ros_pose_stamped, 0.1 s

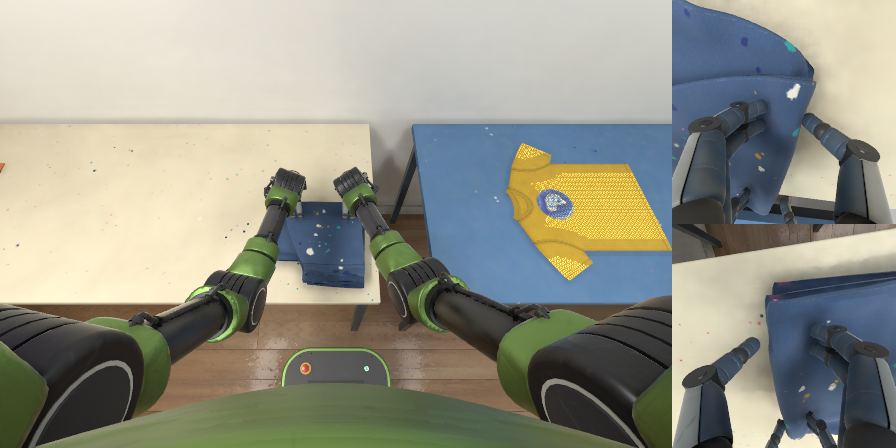R 623 -41 867, -1 0 -100, -100 4 1, 53, tips 0 -36 145, 12 35 146, -12 35 147. L 623 132 865, -2 0 -100, 99 10 -2, 38, tips 0 28 144, 12 -26 146, -12 -27 146. Base. Head 0 63. Camera 97 0 1774, 45 0 -89, 0 -100 0
right_pose: {position: {x: 0.6231, y: -0.0411, z: 0.8666}, orientation: {x: 0.694, y: -0.720, z: -0.006, w: 0.004}}
right_gripper: {position: 0.0534}
right_thumb: {thumb_x: 0.0000, thumb_y: -0.0358, thumb_z: 0.1453}
right_index: {index_x: 0.0115, index_y: 0.0349, index_z: 0.1464}
right_middle: {middle_x: -0.0115, middle_y: 0.0346, middle_z: 0.1465}
left_pose: {position: {x: 0.6233, y: 0.1323, z: 0.8651}, orientation: {x: -0.669, y: -0.743, z: 0.006, w: 0.006}}
left_gripper: {position: 0.0376}
left_thumb: {thumb_x: 0.0000, thumb_y: 0.0280, thumb_z: 0.1444}
left_index: {index_x: 0.0115, index_y: -0.0263, index_z: 0.1461}
left_middle: {middle_x: -0.0115, middle_y: -0.0272, middle_z: 0.1459}
base: {forward: 0.0000, left: 0.0000, turn_left: 0.000}
head: {pan: 0.001, tilt: 1.100}

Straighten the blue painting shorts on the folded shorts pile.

right_pose: {position: {x: 0.6254, y: -0.0418, z: 0.8776}, orientation: {x: 0.694, y: -0.720, z: -0.006, w: 0.004}}
right_thumb: {thumb_x: 0.0000, thumb_y: -0.0359, thumb_z: 0.1452}
right_index: {index_x: 0.0115, index_y: 0.0354, index_z: 0.1464}
right_middle: {middle_x: -0.0115, middle_y: 0.0340, middle_z: 0.1465}
left_pose: {position: {x: 0.6245, y: 0.1325, z: 0.8740}, orientation: {x: -0.669, y: -0.743, z: 0.006, w: 0.005}}
left_thumb: {thumb_x: 0.0000, thumb_y: 0.0290, thumb_z: 0.1454}
left_index: {index_x: 0.0115, index_y: -0.0251, index_z: 0.1460}
left_middle: {middle_x: -0.0115, middle_y: -0.0270, middle_z: 0.1459}
base: {forward: 0.0001, left: 0.0000, turn_left: 0.000}
